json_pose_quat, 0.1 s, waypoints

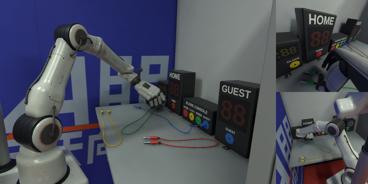R 724 143 32, 41 12 -90, 28 -96 0, 13, tips 24 42 154, 24 92 157, 9 62 105, -14 57 94, -30 56 84. Base. Camera -2 -652 363, 58 79 -22, 80 -59 0
{"arm": {"position": [0.724, 0.143, 0.032], "rotation": [0.032, -0.966, -0.137, -0.219], "gripper": 0.013, "thumb": [0.024, 0.042, 0.154], "index": [0.024, 0.092, 0.157], "middle": [0.009, 0.062, 0.105], "ring": [-0.014, 0.057, 0.094], "little": [-0.030, 0.056, 0.084]}, "base": [0.000, 0.000, 0.000]}

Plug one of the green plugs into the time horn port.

{"arm": {"position": [0.727, 0.142, 0.029], "rotation": [0.036, -0.964, -0.139, -0.221], "thumb": [0.024, 0.043, 0.154], "index": [0.025, 0.092, 0.157], "middle": [0.008, 0.062, 0.105], "ring": [-0.014, 0.057, 0.093]}}
